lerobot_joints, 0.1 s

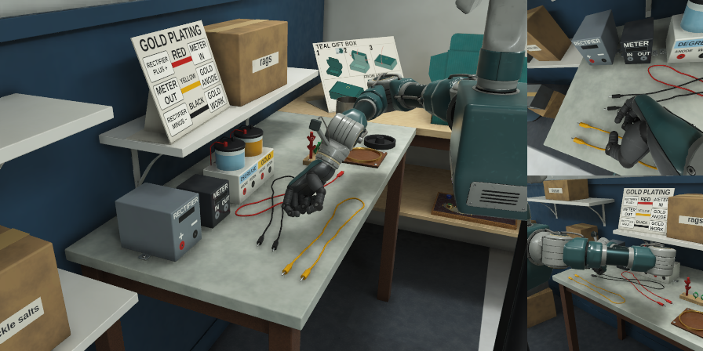R joints 75 55 -90 134 -126 53 -59, 403 17 72, -19 75 -64, 89 -14 -44, 7, tips 17 31 106, 18 63 108, 6 43 74, -10 40 66, -21 39 59. Torso joints 588. Base. Camera 203 1002 614, 26 -88 -40, -96 -28 -1
{"j1.pos": 74.7, "j2.pos": 54.8, "j3.pos": -89.8, "j4.pos": 134.5, "j5.pos": -126.1, "j6.pos": 53.1, "j7.pos": -58.9, "grip.pos": 7, "thumb_x.pos": 17.4, "thumb_y.pos": 31.3, "thumb_z.pos": 106.1, "index_x.pos": 17.9, "index_y.pos": 63.3, "index_z.pos": 107.8, "middle_x.pos": 6.1, "middle_y.pos": 43.3, "middle_z.pos": 74.5, "ring_x.pos": -10.1, "ring_y.pos": 40.3, "ring_z.pos": 66.1, "little_x.pos": -21.2, "little_y.pos": 39.2, "little_z.pos": 59.4, "t1.pos": 588.2, "forward.pos": 0.0, "left.pos": 0.0, "turn_left.pos": 0.0}

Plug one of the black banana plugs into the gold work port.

{"j1.pos": 79.0, "j2.pos": 51.9, "j3.pos": -95.0, "j4.pos": 134.7, "j5.pos": -134.8, "j6.pos": 55.9, "j7.pos": -64.0, "grip.pos": 7, "thumb_x.pos": 17.4, "thumb_y.pos": 31.1, "thumb_z.pos": 106.2, "index_x.pos": 17.5, "index_y.pos": 62.7, "index_z.pos": 107.9, "middle_x.pos": 6.1, "middle_y.pos": 43.3, "middle_z.pos": 74.6, "ring_x.pos": -9.9, "ring_y.pos": 40.3, "ring_z.pos": 65.6, "little_x.pos": -20.5, "little_y.pos": 38.7, "little_z.pos": 59.5, "t1.pos": 588.5, "forward.pos": 0.0, "left.pos": 0.0, "turn_left.pos": 0.0}
